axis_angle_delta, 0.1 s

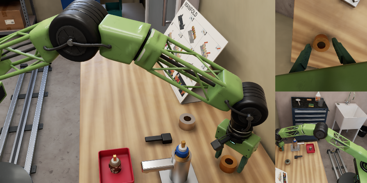R 1112 -76 905, 0 0 -100, -80 60 0, 66. Camera 908 -646 1616, -11 77 -63, 99 15 0

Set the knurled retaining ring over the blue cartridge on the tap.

position: 0.0 0.1 -1.1
